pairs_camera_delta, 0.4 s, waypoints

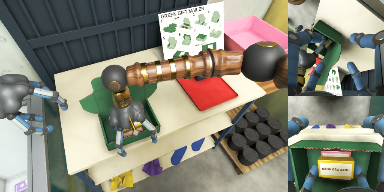R -41 154 698, 16 73 66, -90 -16 40, 156, tips 0 -89 179, 89 0 179, -4 86 179, -86 4 179. L -314 55 574, 45 44 77, -88 38 29, 90, tips 0 55 179, 55 0 179, 0 -55 179, -55 0 179. Base. Camera 1530, 0 -62 -78

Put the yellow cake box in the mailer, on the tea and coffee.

R: position x=-1 y=-11 z=-13 rotation rx=-0.2 ry=+0.3 rz=-0.1 grip=+1 thumb thumb_x=+0 thumb_y=-1 thumb_z=+0 index index_x=+1 index_y=+0 index_z=+0 middle middle_x=-4 middle_y=+1 middle_z=+0 ring ring_x=+2 ring_y=+3 ring_z=+0 | L: position x=+0 y=+0 z=+0 rotation rx=+0.0 ry=+0.0 rz=+0.0 thumb thumb_x=+0 thumb_y=+0 thumb_z=+0 index index_x=+0 index_y=+0 index_z=+0 middle middle_x=-1 middle_y=+0 middle_z=+0 ring ring_x=+0 ring_y=+0 ring_z=+0 | base forward=+0 left=+0 turn_left=+0.0
